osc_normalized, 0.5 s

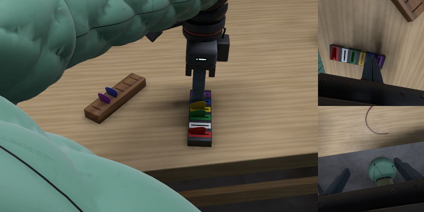R 638 71 217, 0 0 -100, 0 -100 0, 110. L 796 363 35, 1 2 -100, 96 -28 0, 0. Camera 250 529 463, 77 -13 -63, -19 -98 -3

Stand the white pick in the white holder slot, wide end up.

[0.000, 0.000, 0.000, 0.000, 0.000, 0.000, -1.00, -0.074, 0.018, 0.212, 0.022, -0.009, 0.000, 1.00]
